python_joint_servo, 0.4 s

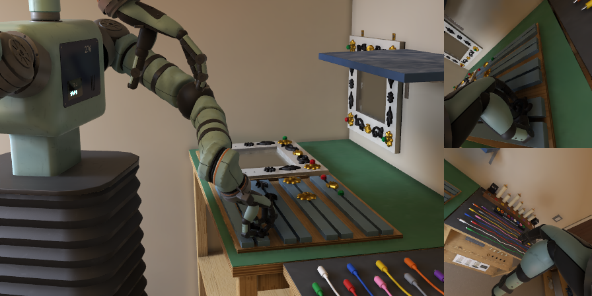R joints 30 122 -16 117 124 -64 46, 397 -395 394, 0 0 -100, 100 0 0, 81, tips 13 -10 103, 18 89 104, 3 90 105. L joints 70 -2 -80 55 81 -122 171, 472 -38 18, 0 1 -100, -58 -81 -1, 19, tips 14 -17 90, 14 -60 92, 5 -36 63. Torso joints 342. Base. Camera 638 -1148 495, -21 95 -24, 98 21 -3
right.servo_j([0.524, 2.137, -0.274, 2.041, 2.169, -1.120, 0.808])
right.gripper.move(0.081)
right.move_thumb(0.013, -0.010, 0.103)
right.move_index(0.018, 0.089, 0.104)
right.move_middle(0.003, 0.090, 0.105)
left.servo_j([1.215, -0.040, -1.401, 0.960, 1.406, -2.137, 2.980])
left.gripper.move(0.019)
left.move_thumb(0.014, -0.017, 0.090)
left.move_index(0.014, -0.060, 0.092)
left.move_middle(0.005, -0.036, 0.063)
torso.move(0.342)
base.move(0.000, 0.000, 0.000)

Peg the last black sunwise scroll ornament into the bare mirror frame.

right.servo_j([0.521, 2.134, -0.270, 2.038, 2.169, -1.123, 0.809])
left.servo_j([1.211, -0.033, -1.392, 0.965, 1.406, -2.117, 2.974])
left.gripper.move(0.003)
left.move_thumb(0.015, -0.030, 0.087)
left.move_index(0.016, -0.049, 0.087)
left.move_middle(0.005, -0.036, 0.057)
